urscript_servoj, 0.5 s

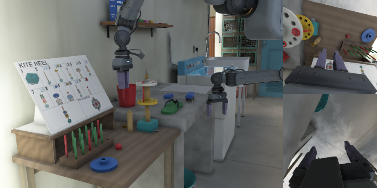R joints 9 -7 -40 76 -2 -87 42, 388 51 704, 0 0 -100, 0 -100 0, 94. L joints 9 118 -55 106 -41 16 142, 230 646 945, -1 0 -100, -71 71 0, 25. Torso joints 443. Base. Camera -897 925 1147, 93 -30 -21, -31 -95 -3
servoj([0.1569, -0.1288, -0.6922, 1.3226, -0.0377, -1.5249, 0.7397]) # right
rq_move(0) # right
servoj([0.1651, 2.0649, -0.9654, 1.8487, -0.7216, 0.2845, 2.4708]) # left
rq_move(186) # left
set_torso([0.443])
set_base([0.000, 0.000, 0.0000])

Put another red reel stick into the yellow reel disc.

servoj([0.1573, -0.1285, -0.6929, 1.3237, -0.0374, -1.5264, 0.7401]) # right
servoj([0.0826, 1.8607, -1.0639, 1.4392, -0.6187, 0.4000, 2.2435]) # left
set_base([0.000, 0.000, 0.0004])
